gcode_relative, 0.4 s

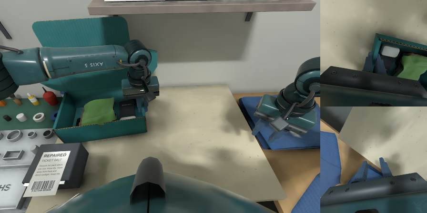R 336 -320 104, 0 0 -100, 59 81 0, 34. L 481 38 77, 0 1 -100, -13 99 1, 9. Base. Head -3 48. Camera 108 -4 497, 67 -4 -74, -5 -100 0

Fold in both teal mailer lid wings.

T2 G91 G1 X-9.8 Y-33.0 Z0.0 A-0.4 B0.0 C-2.7 S0.0
